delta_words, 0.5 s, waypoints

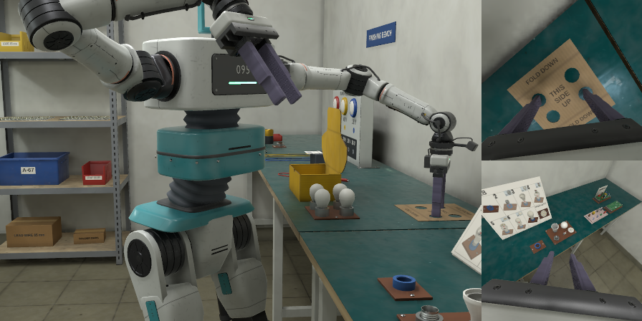R 77 26 913, 49 79 -37, -61 0 -79, 40. L 590 381 1527, 0 100 0, -43 0 -90, 107. Base. Camera 393, 0 15 99, 100 0 0

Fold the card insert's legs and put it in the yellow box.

R right 0 L down 4 tipaway 0 close 19 B500500500
